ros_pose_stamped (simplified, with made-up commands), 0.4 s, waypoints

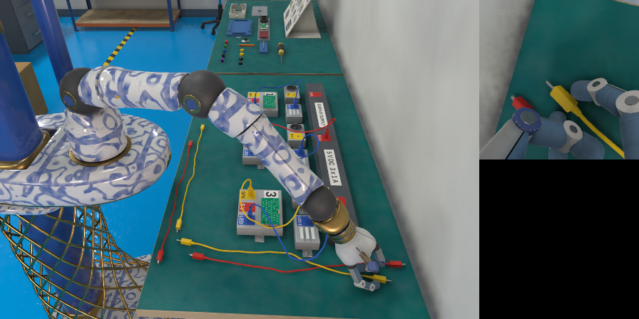R 762 -255 19, 62 -11 -78, -77 14 -63, 32, tips 0 28 102, 20 10 146, -20 10 146. Base. Camera 484 -824 780, -5 79 -61, 100 5 -2
pose: {position: {x: 0.7618, y: -0.2549, z: 0.0191}, orientation: {x: -0.604, y: 0.724, z: -0.255, w: 0.213}}
gripper: {position: 0.0325}
thumb: {thumb_x: 0.0000, thumb_y: 0.0283, thumb_z: 0.1025}
index: {index_x: 0.0196, index_y: 0.0102, index_z: 0.1457}
middle: {middle_x: -0.0200, middle_y: 0.0099, middle_z: 0.1459}
base: {forward: 0.0000, left: 0.0000, turn_left: 0.000}

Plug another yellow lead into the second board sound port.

pose: {position: {x: 0.7617, y: -0.2546, z: 0.0150}, orientation: {x: -0.604, y: 0.724, z: -0.255, w: 0.212}}
gripper: {position: 0.0362}
thumb: {thumb_x: 0.0000, thumb_y: 0.0282, thumb_z: 0.1017}
index: {index_x: 0.0204, index_y: 0.0161, index_z: 0.1486}
middle: {middle_x: -0.0188, middle_y: 0.0169, middle_z: 0.1487}
base: {forward: -0.0001, left: -0.0001, turn_left: 0.000}
